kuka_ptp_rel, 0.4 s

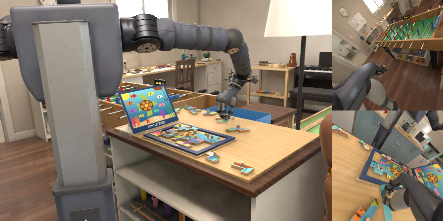R joints 60 80 -95 54 -48 87 38, 320 -602 92, 0 -1 -100, -25 97 -1, 5, tips 14 37 124, 24 57 126, 6 58 125, -9 41 63, -21 39 57. L joints 76 50 -53 115 60 -97 52, 540 219 387, 0 0 -100, -100 0 0, 96, tips 15 12 123, 21 -106 124, 4 -106 125, -13 -107 122, -28 -104 102. Torso joints 820. Base. Camera -908 -139 473, 96 -14 -25, -16 -99 -5

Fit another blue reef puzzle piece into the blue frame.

R: PTP_REL {A1 3.04, A2 -0.19, A3 0.62, A4 17.78, A5 -18.35, A6 4.21, A7 -10.11}
R: GRIP(1.6)
